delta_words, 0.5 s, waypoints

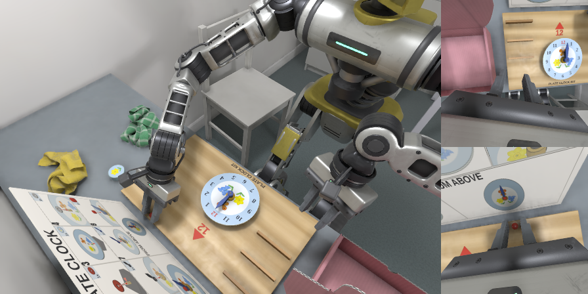R -186 650 319, -29 89 -35, -77 0 64, 25. L 183 507 245, -26 95 -16, -52 0 86, 35. Base. Camera 1387, -1 77 64, 100 1 0

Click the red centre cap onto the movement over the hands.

R down 1 near 1 close 25 B500500500
